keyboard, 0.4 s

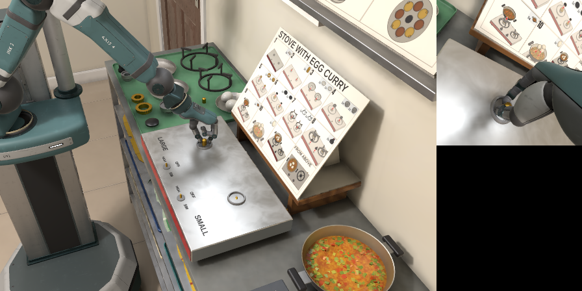R -38 806 1015, 1 100 0, 100 -1 -3, 1, tips 19 36 124, 16 59 126, 6 45 70. Base. Camera 887, 0 63 77, 100 0 0

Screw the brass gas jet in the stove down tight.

> thumb -12 4 -1 index 11 -4 0
